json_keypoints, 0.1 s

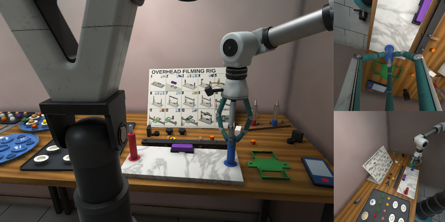R 272 -329 909, 0 0 -100, 97 -25 0, 21, tips 0 -17 199, 14 8 199, -14 10 199. Base. Camera -368 -224 1253, 92 15 -35, 14 -99 -5
{"arm": {"points": [272.0, -329.5, 1029.3, 251.9, -324.3, 909.3, 291.2, -334.3, 909.2], "thumb": [0.0, -16.7, 198.9], "index": [13.8, 7.9, 198.9], "middle": [-14.2, 10.1, 199.1]}, "base": [0.0, 0.0, 0.000]}

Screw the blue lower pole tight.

{"arm": {"points": [272.1, -330.4, 1029.1, 263.3, -320.1, 909.2, 280.4, -339.6, 909.1], "thumb": [0.0, -2.1, 194.4], "index": [-1.4, -0.1, 193.5], "middle": [1.8, -2.9, 193.1]}, "base": [0.0, -0.2, 0.000]}
